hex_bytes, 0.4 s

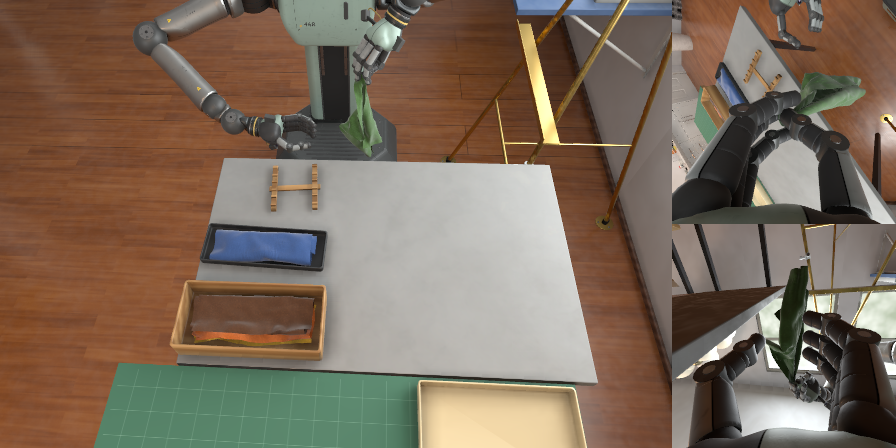R -122 1106 1023, 97 9 -22, 22 -1 97, 40, tips 0 -30 145, 23 28 146, 0 28 147, -23 28 147. L 37 864 1011, -52 80 -30, 64 60 48, 0, tips 0 5 144, 23 8 143, 0 -9 150, -23 7 143. Base. Camera 1870, -3 84 54, 100 4 0

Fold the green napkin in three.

7E78047FB800800800ACF8008008008008008008008008008008008008037F07F4800800800FFF800800800800800800800800800800800800800800800
